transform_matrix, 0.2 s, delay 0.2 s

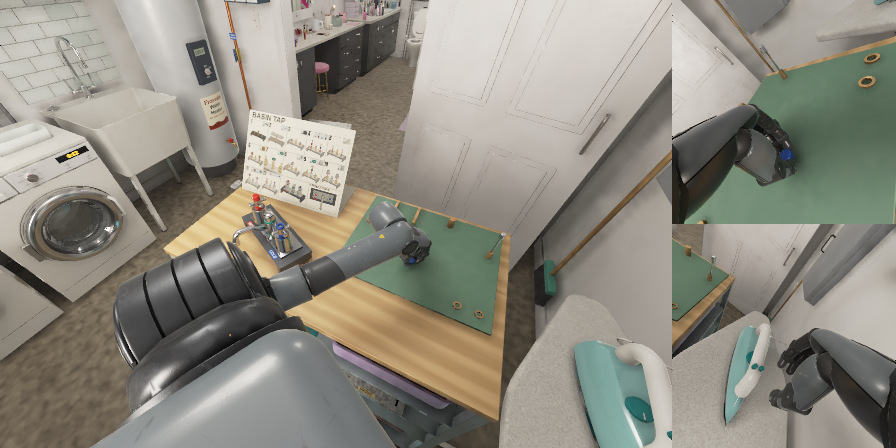R 526 -238 1109, 0 0 -100, 98 18 0, 34, tips 17 21 123, 26 72 125, 6 72 125, -15 72 121. L 569 324 907, 2 0 -100, -98 22 -2, 15, tips 17 -30 123, 25 -62 124, 6 -60 125, -13 -40 62. Base. Head 54 45. Camera 98 66 1546, 42 57 -71, 81 -59 0
right matrix: -0.180 0.984 0.000 0.526 0.984 0.180 -0.003 -0.238 -0.003 -0.001 -1.000 1.109; gripper: 0.034; thumb: 0.017 0.021 0.123; index: 0.026 0.072 0.125; middle: 0.006 0.072 0.125; ring: -0.015 0.072 0.121
left matrix: -0.221 -0.975 0.017 0.569 -0.975 0.221 -0.004 0.324 0.000 -0.017 -1.000 0.907; gripper: 0.015; thumb: 0.017 -0.030 0.123; index: 0.025 -0.062 0.124; middle: 0.006 -0.060 0.125; ring: -0.013 -0.040 0.062
base: 0.000 0.000 0.000
head: 0.938 0.787

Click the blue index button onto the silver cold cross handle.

right matrix: -0.180 0.984 0.000 0.527 0.984 0.180 -0.003 -0.238 -0.003 -0.001 -1.000 1.109; gripper: 0.035; thumb: 0.017 0.021 0.124; index: 0.026 0.073 0.125; middle: 0.006 0.072 0.124
left matrix: -0.221 -0.975 0.018 0.569 -0.975 0.221 -0.004 0.324 0.000 -0.018 -1.000 0.927; gripper: 0.000; thumb: 0.017 -0.034 0.122; index: 0.025 -0.060 0.124; middle: 0.006 -0.057 0.124; ring: -0.013 -0.041 0.061
head: 0.940 0.787
